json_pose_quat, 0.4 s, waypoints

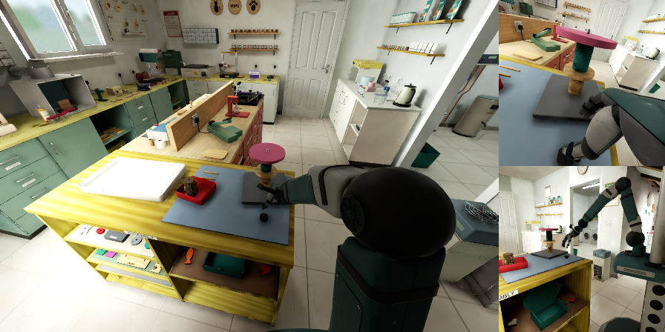R 570 92 958, 14 41 -90, 90 -42 -5, 60, tips 15 9 124, 21 84 125, 4 84 125. Base. Head 0 36. Camera 28 173 1537, 81 0 -59, -1 -100 0
{"arm": {"position": [0.570, 0.092, 0.958], "rotation": [0.140, -0.825, -0.518, -0.175], "gripper": 0.060, "thumb": [0.015, 0.009, 0.124], "index": [0.021, 0.084, 0.125], "middle": [0.004, 0.084, 0.125]}, "base": [0.000, 0.000, 0.000], "head": [-0.005, 0.626]}

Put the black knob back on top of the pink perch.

{"arm": {"position": [0.556, 0.104, 0.930], "rotation": [0.047, -0.718, -0.692, -0.059], "middle": [0.004, 0.085, 0.125]}}
